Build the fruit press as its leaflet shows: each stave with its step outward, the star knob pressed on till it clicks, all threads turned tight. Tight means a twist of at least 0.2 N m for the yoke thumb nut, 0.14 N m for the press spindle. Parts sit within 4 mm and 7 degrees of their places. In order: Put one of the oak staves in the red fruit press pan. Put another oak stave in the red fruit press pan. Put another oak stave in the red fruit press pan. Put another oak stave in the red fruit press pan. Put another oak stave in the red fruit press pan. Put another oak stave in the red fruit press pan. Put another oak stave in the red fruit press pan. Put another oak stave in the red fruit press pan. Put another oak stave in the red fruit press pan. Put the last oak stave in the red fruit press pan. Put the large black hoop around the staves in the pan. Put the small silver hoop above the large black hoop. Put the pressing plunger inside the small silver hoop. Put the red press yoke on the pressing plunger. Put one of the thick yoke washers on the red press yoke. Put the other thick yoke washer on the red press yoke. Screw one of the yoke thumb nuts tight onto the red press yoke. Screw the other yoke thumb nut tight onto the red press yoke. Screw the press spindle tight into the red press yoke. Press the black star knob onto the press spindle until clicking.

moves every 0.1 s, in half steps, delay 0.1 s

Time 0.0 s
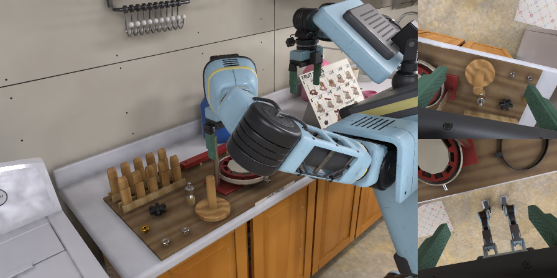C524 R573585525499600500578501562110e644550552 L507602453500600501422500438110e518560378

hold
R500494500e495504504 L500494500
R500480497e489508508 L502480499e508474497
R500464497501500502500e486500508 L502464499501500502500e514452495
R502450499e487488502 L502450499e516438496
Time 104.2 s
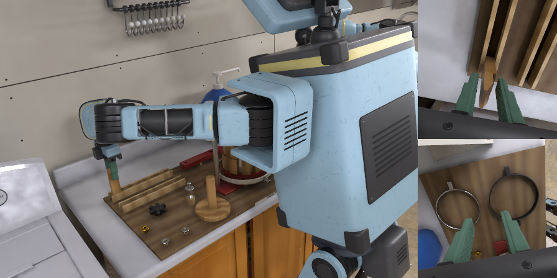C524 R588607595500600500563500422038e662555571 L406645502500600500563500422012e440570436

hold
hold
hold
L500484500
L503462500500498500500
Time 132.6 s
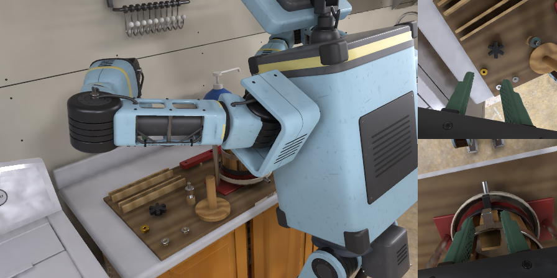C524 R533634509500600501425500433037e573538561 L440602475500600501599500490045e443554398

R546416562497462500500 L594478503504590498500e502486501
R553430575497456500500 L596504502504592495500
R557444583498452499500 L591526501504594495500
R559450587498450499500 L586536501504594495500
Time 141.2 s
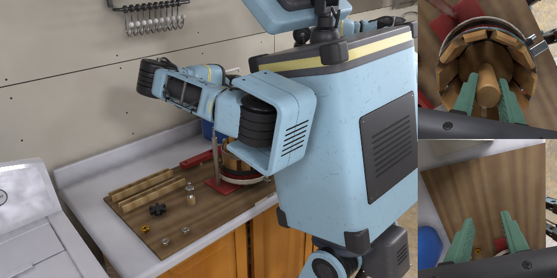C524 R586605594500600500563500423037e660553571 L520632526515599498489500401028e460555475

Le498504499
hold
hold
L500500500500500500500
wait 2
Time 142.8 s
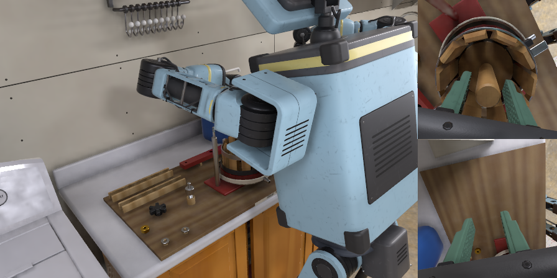C524 R586605594500600500563500423037e660553571 L520630526515599499491500400047e460554475

L476424524501474506500
L456446549499468507500
L440482570498466506500e516490512
L434516580498462506500
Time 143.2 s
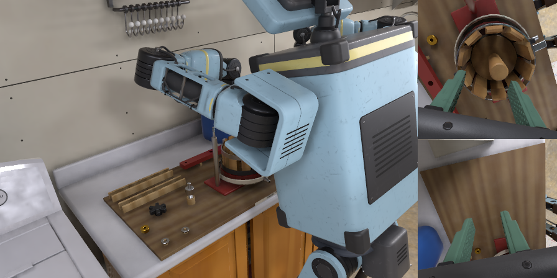C524 R586605594500600500563500423037e660552571 L515618532511599501507501400061e461548473

L434536583499460507500
L441554578499460507500
L445558576499460507500
L447566573497462508500
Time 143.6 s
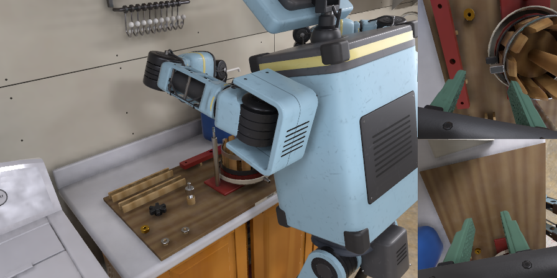C524 R586605594500600500563500423037e660552571 L499626551506600502539500408061e468555483

L452574567497464508500
L463580553499470507500
L477578535501478506500
L488560519499488504500
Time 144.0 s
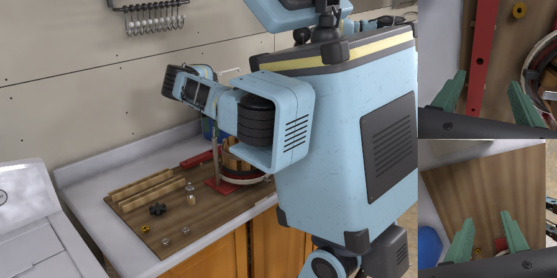C524 R586605594500600500563500423037e660552571 L491639563502600500559499419061e475565490

L496538505
L500518500
hold
hold
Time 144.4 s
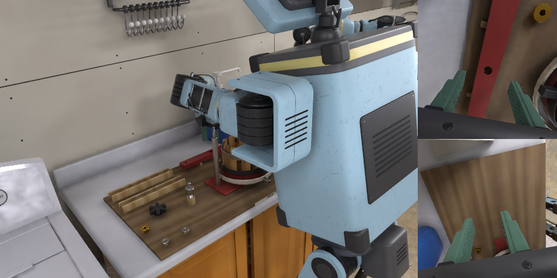C524 R586605594500600500563500423037e660552571 L489648565500600500563500422061e479571492

hold
L500520500
L502542501501500498492
L503554500
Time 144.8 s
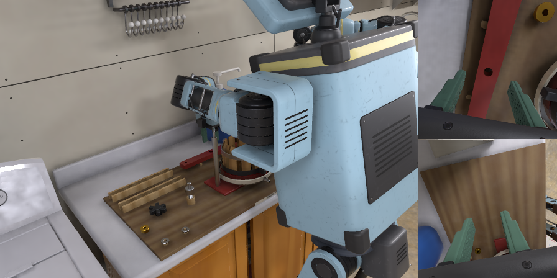C524 R586605594500600500563500423037e660552571 L489653565500600500563500422059e480574493

L502552501
L500546500
L500538500
L500520500
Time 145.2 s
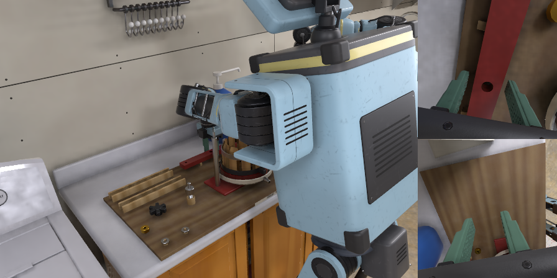C524 R586605594500600500563500423037e660552571 L489663565500600500563500422053e483581493

hold
hold
L500500500500500500460
L500500500500500500460
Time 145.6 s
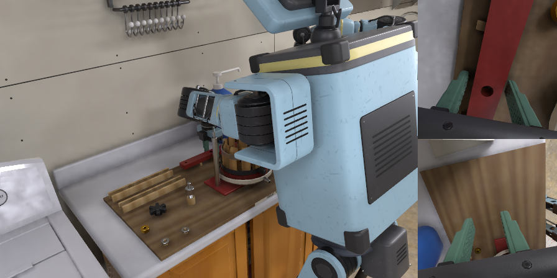C524 R586605594500600500563500423037e660552571 L489664565500600500563500422052e483582493

L500500500500500500460
L500500500500500500463
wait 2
L500482500
L501460498
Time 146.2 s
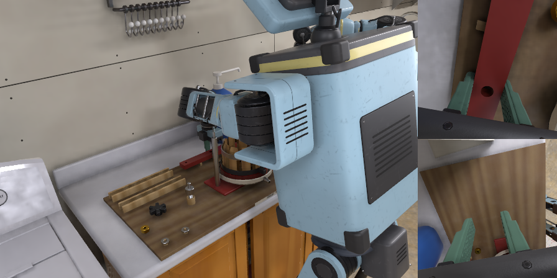C524 R586605594500600500563500423037e660552571 L489664565501600500563500422036e483581493

L506424492e468436492
L515398481
L522386469
L527388463
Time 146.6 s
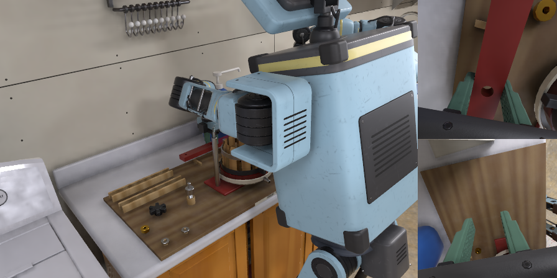C524 R586605594500600500563500423037e660552571 L492649562500600500563500422036e475567490

L529396460
L532404456
L533404455500502500500
L534402453
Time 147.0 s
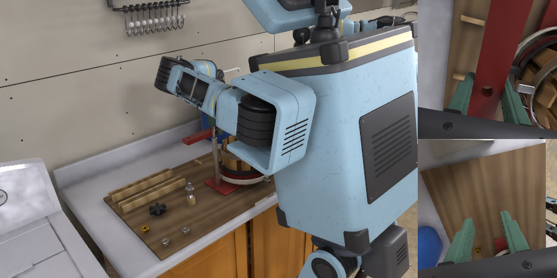C524 R586605594500600500563500423037e660552571 L498629553500600500563500422036e469552484

L537404450
L538406449e494436469
L539410447e496438469
R501500498 L543412445e499442469
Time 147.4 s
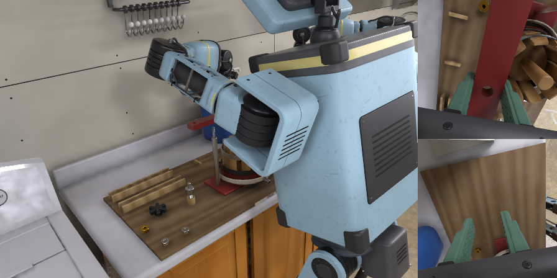C524 R586605594500600500563500423037e660553571 L506610542500600500562501422036e467539477

L549426442e501450470
L553444440e504456475
L548484446e504476488
L536520457498500499500e501496498
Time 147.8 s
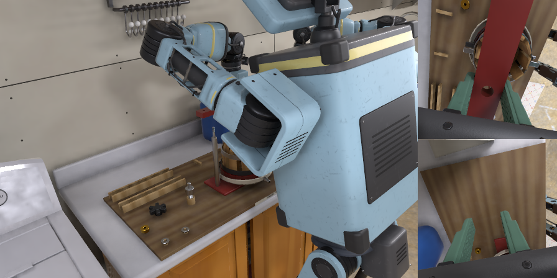C524 R586605594500600500563500423037e660553571 L516598530499600501562501422036e467531472

L520526478e500504503
L508520493e501508506
L503508500e499508504
L500498500
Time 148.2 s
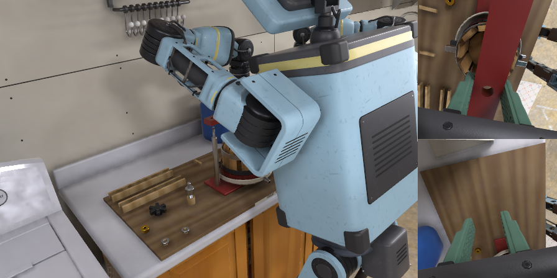C524 R586605594500600500563500423037e660552571 L519605526500600500562500422036e467532473

hold
hold
hold
L502496501
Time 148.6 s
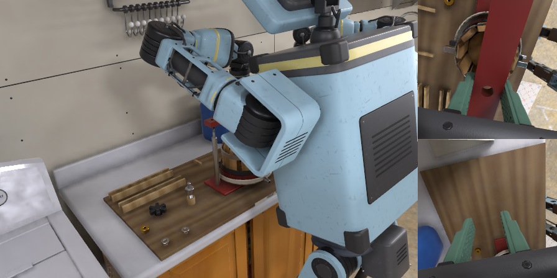C524 R586605594500600500563500423037e660552571 L519605526500600500562500422036e467533473

L503500502
L504504501
L503504500
L503506500
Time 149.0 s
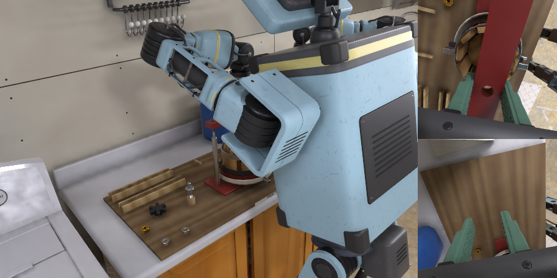C524 R586605594500600500563500423037e660552571 L520608526500600500562500422036e467534474

L501504498
hold
L500494500
hold
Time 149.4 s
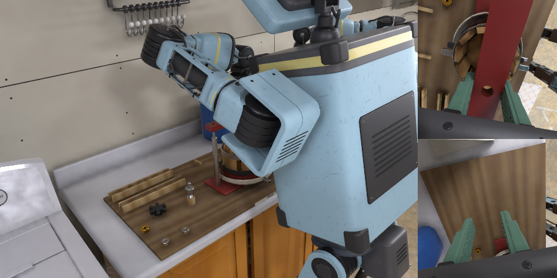C524 R586605594500600500563500423037e660552571 L520609526500600500562500422036e467535474

hold
L501508498e502500501
L501522498e501508506
L501526498e499512507
L501520498e501510506
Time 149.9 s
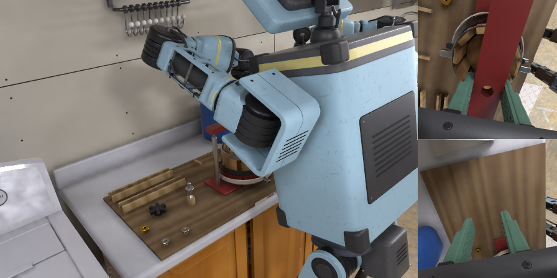C524 R586605594500600500563500423037e660552571 L520613526500600500563500422036e467536475

L501512498e500504503
L501504498e502500501
hold
hold
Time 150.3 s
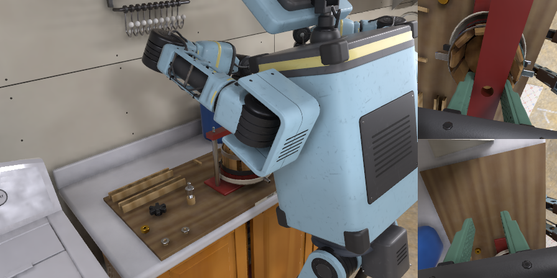C524 R586605594500600500563500423037e660552571 L520617526500600500563500422036e467538476

hold
hold
L500492500
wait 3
L500500500500500500519
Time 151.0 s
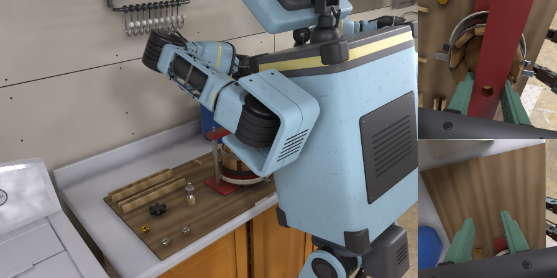C524 R586605594500600500563500423037e660552571 L520617526500600500562500422036e467538476

hold
hold
hold
hold
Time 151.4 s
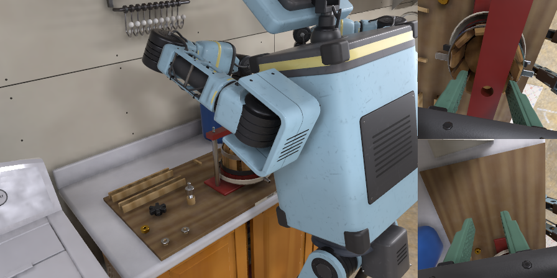C524 R586605594500600500563500423037e660552571 L520617527500600500562500422055e467538476

hold
L501480498
L501462498
L500450500
L498454499
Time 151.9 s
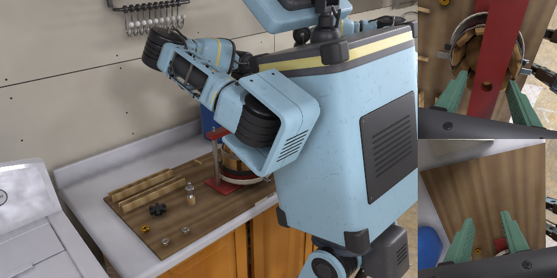C524 R586605594500600500563500423037e660552571 L520611526500600500562500422055e467535475

L500470500
L500490500
hold
hold
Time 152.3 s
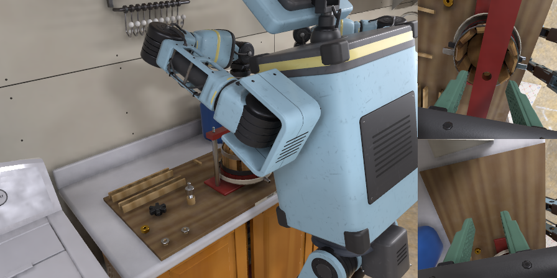C524 R586605594500600500563500423037e660552571 L520606526500600500562500422055e467533474

B499500500
B491496500
B478490500
B466485500
L512494494502500501500 B462483500
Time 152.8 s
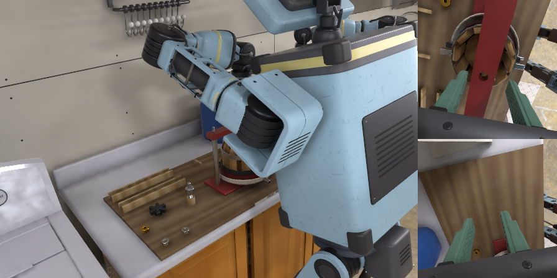C524 R590605592500600500563500423037e668552567 L525607524501600500562499422055e475534469

B469486500
B483492500
hold
hold
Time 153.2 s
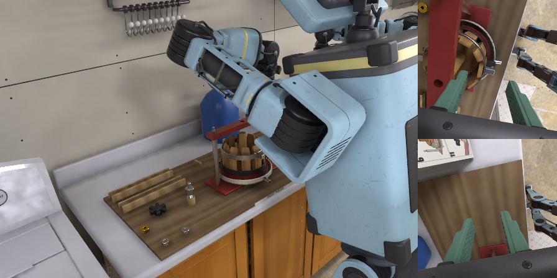C524 R604605585499600500563501423037e677552563 L539605517500600501562501422055e484533465

L495502503
hold
hold
hold
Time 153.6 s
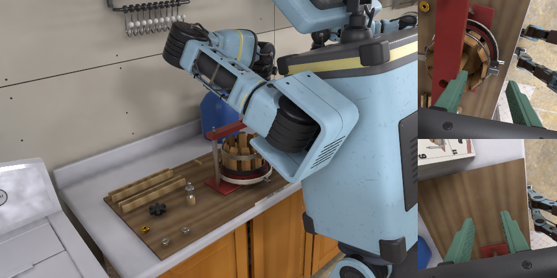C524 R602605586500600500563500423037e676552563 L536606518500600500562500422055e483533465

hold
hold
hold
L497484495500498500500
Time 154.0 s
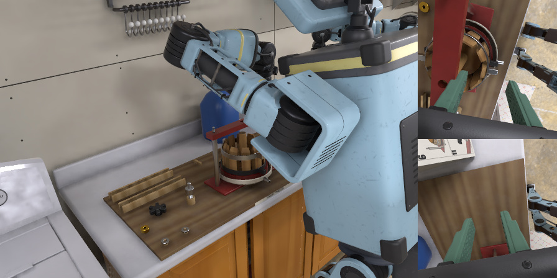C524 R602605586500600500563500423037e676552563 L536606518500600500562500422055e483533465

L489468489500494500487
L464466469500488500500
L441478446500482500500
L426502429500476500500
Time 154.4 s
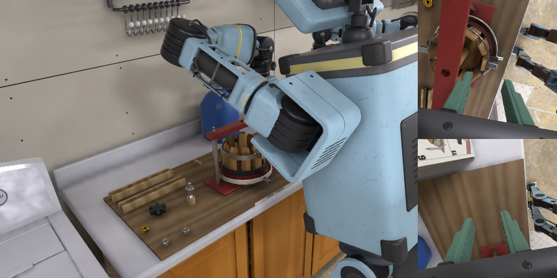C524 R602605586500600500563500423037e676552563 L531601513500600500567500426042e478531456

L422524421500472500500e447502412
L422538421500468500500
L425540423500466500500
L427544422497466500500
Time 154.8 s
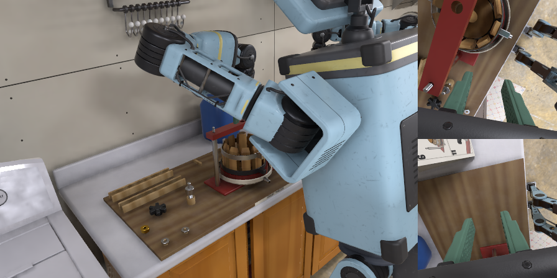C524 R602605586500600500563500423037e676553563 L515606496500600501582500443042e466533436

L427548422497466500500
L427550425499464502500e470536405
L427550425500464500500e478540399
L428550423500464500500
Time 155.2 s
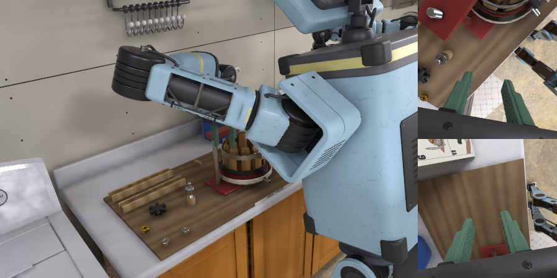C524 R602605586500600500563500423037e676552563 L499617480500600500594500466042e459542414

L430552424499464502500e486570389
L430556427499466502500e496580395
L430560427499468502500e507578394
L433564430499470502500e518570402
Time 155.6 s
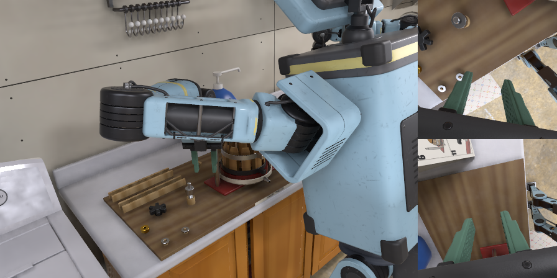C524 R602605586500600500563500423037e676553563 L486627465500600500599500489042e458554396

L440570434499472502500e523560416
L450574448499476502500
L463580460500480500500
L480560480
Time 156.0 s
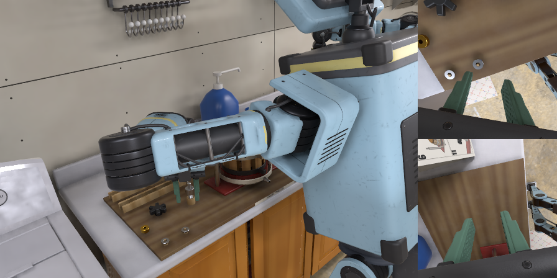C524 R602605586500600500563500423037e676552563 L473644451500600500599500512042e463568377

L495538493500496500500
L500516500
hold
L500500500
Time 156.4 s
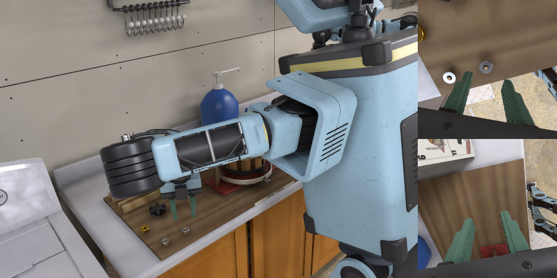C524 R602605586500600500563500423037e676552563 L471651449500600500599500515042e462569378

hold
L500502500
L499516502
L499534502500500500492
L499544502
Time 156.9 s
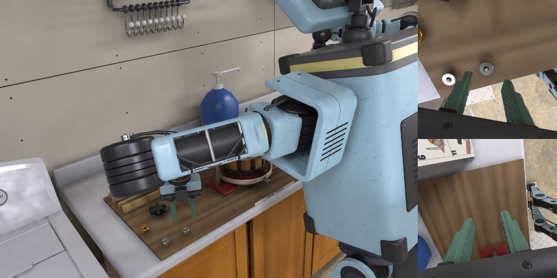C524 R602605586500600500563500423037e676552563 L471655449500600500599500515035e462569379

L496546502
L496542502e494516513
L500532500e498520509
L502518501
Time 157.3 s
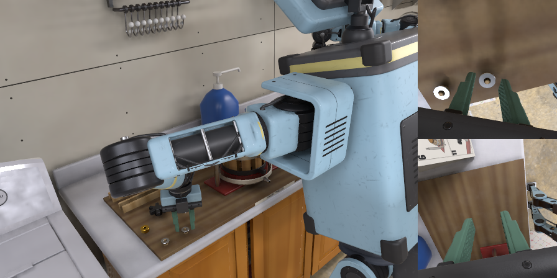C524 R602605586500600500563500423037e676553563 L470664449500600500599500515034e461572382

hold
L500500500
L498500499499500502466
hold
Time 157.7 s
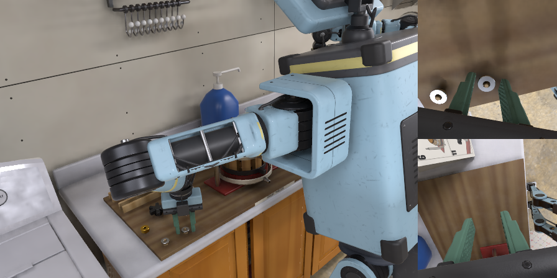C524 R602605586500600500563500423037e676552563 L470664449500600500599500515026e460573383

hold
hold
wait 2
L502482501
L502458504500496500500
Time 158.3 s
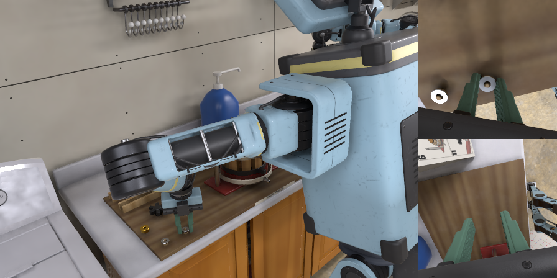C524 R602605586500600500563500423037e676552563 L470663449499600499599501515022e461573382

L508426516501486498500
L514402531501478498500
L518390545500470500500
L522392556500466500500
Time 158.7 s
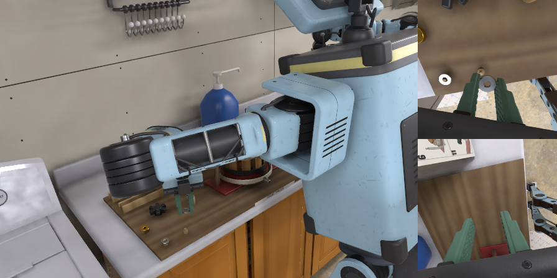C524 R602605586500600500563500423037e676552563 L473644455500600501595500530022e461569382

L527394562498462499500e481460559
L528396565498460499500e483454570
L528398568500458500500e486452573
L531402568501456498500e492450578
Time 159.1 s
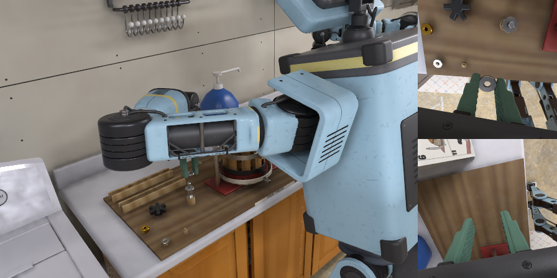C524 R602605586500600500563500423037e676552563 L478624467499600500585501553022e458562392

L530402569501456498500
L530402572500458500500
L533406574498460499500
L535412578501462498500
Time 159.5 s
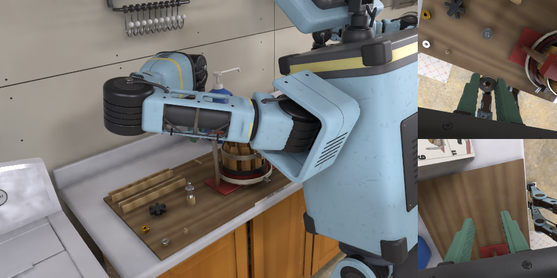C524 R602605586500600500563500423037e676552563 L484603482499600500564501577022e457551408

L538428584501466498500
L538450584500470500500e527454588
L536492574500476500500
L529528556502484501500
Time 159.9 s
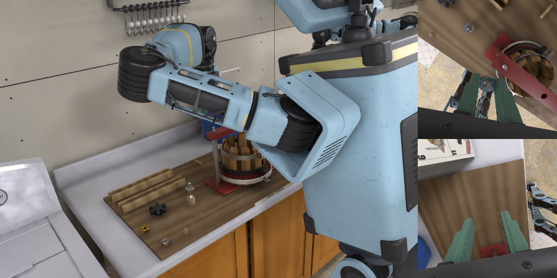C524 R602605586500600500563500423037e676552563 L492589500500600499543501590022e461540428

L515542530500492500500
L503532510
L498518499
L501506498503500500500
